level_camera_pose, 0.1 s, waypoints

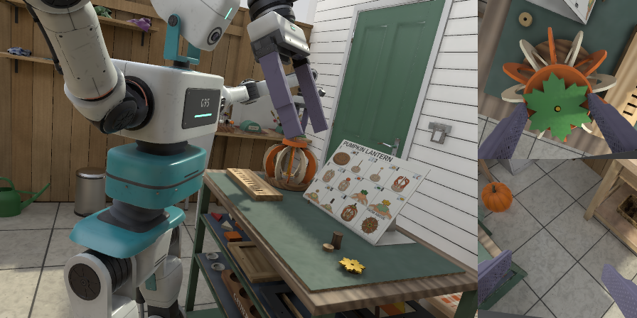R 118 58 521, 44 87 -25, -49 0 -87, 128. L 302 205 1513, 0 100 1, -61 1 -79, 86. Base. Camera 459, 4 24 97, 99 -16 0
R530515380544587475451500413128 L576551628500600501439501421086 B500500500

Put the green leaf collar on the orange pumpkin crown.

R530515380542587476451499413128 L575553628500600501439501421076
